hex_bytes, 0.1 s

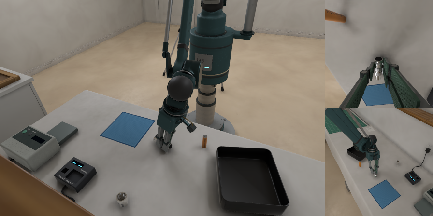R -25 651 628, -21 97 16, -62 0 -79, 30. Camera 687, -3 60 80, 100 6 0

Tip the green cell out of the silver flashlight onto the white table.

7E47FD79D7FA7D9802FE2
